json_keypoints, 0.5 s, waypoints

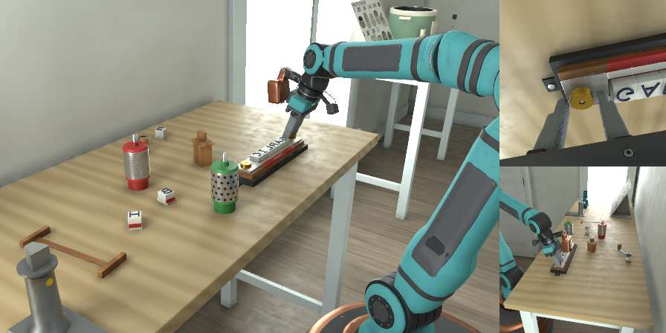R 472 -140 50, 35 3 -94, -8 100 0, 35. Camera -145 943 518, 52 -74 -42, -82 -58 2
{"arm": {"points": [430.0, -143.1, 162.1, 474.4, -167.2, 49.7, 469.9, -112.1, 49.8]}}

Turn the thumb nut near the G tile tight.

{"arm": {"points": [452.6, -143.3, 166.8, 479.8, -164.6, 48.6, 462.3, -112.1, 48.0]}}
